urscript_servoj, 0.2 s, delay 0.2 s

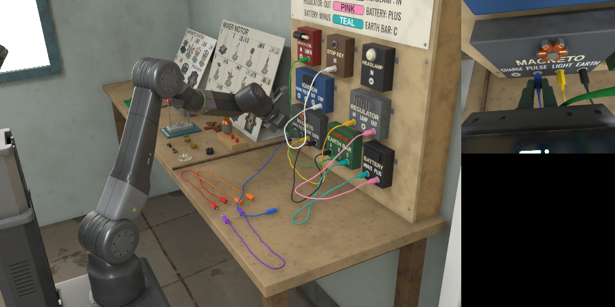R joints -26 39 72 -35 32 49, 746 201 906, 70 1 -71, 1 -100 0, 13. Torso joints 261. Base. Camera -46 -1096 1541, 36 83 -42, 91 -42 -6
servoj([-0.4539, 0.6811, 1.2573, -0.6034, 0.5609, 0.8566])
rq_move(224)
set_torso([0.261])
set_base([0.000, 0.000, 0.0000])

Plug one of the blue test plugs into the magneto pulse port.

servoj([-0.4434, 0.7096, 1.2138, -0.5918, 0.5613, 0.8343])
rq_move(254)
